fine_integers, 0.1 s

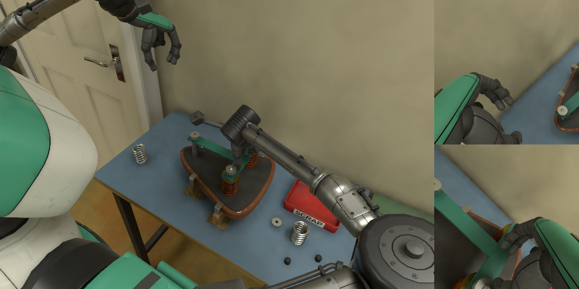R 513 -108 980, -1 0 -100, 98 18 -1, 41, tips 12 18 124, 23 75 125, 6 74 125, -10 40 66, -21 39 60. L 502 123 1195, 1 0 -100, -98 20 0, 40, tips 15 -20 124, 24 -74 125, 6 -75 125, -10 -40 66, -22 -39 59. Base. Camera 36 -315 1514, 63 37 -69, 53 -85 2
51254,-10760,98000,-20030,-24136,108,4097,1174,1847,12384,2348,7469,12521,611,7419,12514,-964,3994,6569,-2095,3875,5988,50211,12253,119528,-19874,24251,-11,3978,1507,-1959,12391,2380,-7419,12518,582,-7455,12473,-990,-4004,6561,-2164,-3912,5912,0,0,0

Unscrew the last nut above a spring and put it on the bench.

51087,-8908,98024,-20055,-24145,66,3938,1348,2043,12387,2347,7443,12520,608,7410,12513,-970,4021,6520,-2071,3866,5993,50170,12266,119550,-19870,24252,-20,4025,1519,-1926,12395,2376,-7448,12514,580,-7474,12478,-992,-4012,6548,-2067,-3868,5964,-21,14,-1
